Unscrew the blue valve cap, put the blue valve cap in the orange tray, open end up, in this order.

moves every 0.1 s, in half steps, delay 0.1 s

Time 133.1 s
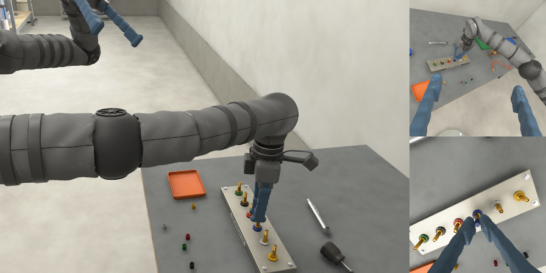C528 R538639415500600501496501400009e471565366 L457549457563553443457463418124e409582543

R500496500500502500507
R500498500500512500500
R500498502500552500500
R500498504500600500500
R502500504500636500500
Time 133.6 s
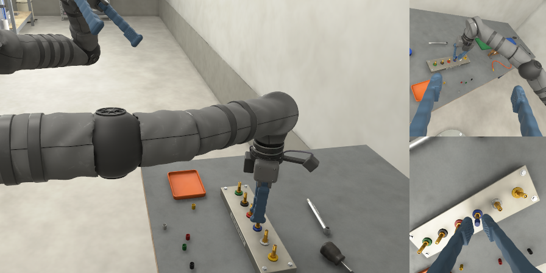C528 R538638416500600501481501402016e471565366 L457549456563553443457463418124e409582543

R502502504500652502500
R504502504502656502500
R506502502502658502500
R506500502500658500500
R506500500500660500500
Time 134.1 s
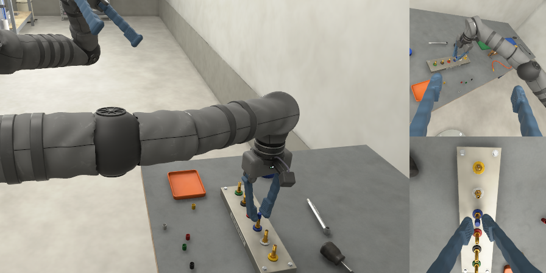C528 R539639416500600501409500458016e470566368 L457549457563553443457463418124e409582543

R506500500500660500500
R506500496500660500500
R504500496500658502500
R504500496502658502500
R502500496502658500500
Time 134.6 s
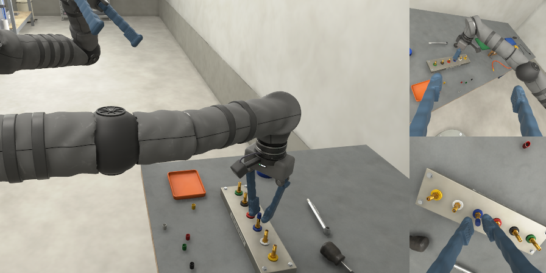C528 R540639416500600501431500572016e470567371 L457549457563553443457463418124e409582543

R502500494500660500500e502510492
R500500494500660502500
R500500494500660502500
R498502494500658502500
R498500494500658500500
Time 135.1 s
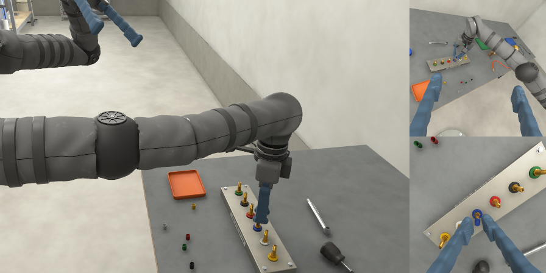C528 R540639415500600501524499597016e470568370 L457549457563553443457463418124e409582543

R496500496500658500500
R494500498500660502500
R494500500502660502500
R494500500502660502500
R494500500502660502500
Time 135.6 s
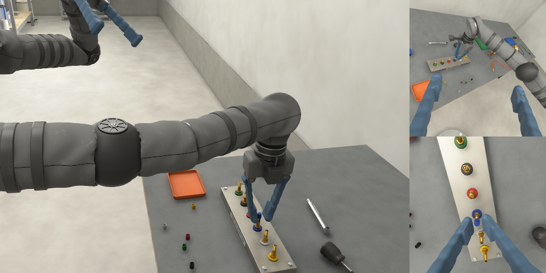C528 R540639414500600501600499509016e471570366 L457549457563553443457463418124e409582543

R494500502500658502500
R494500504500658502500e498518498
R496500504500650502500
R496500504500610500500
R498502502500562500500
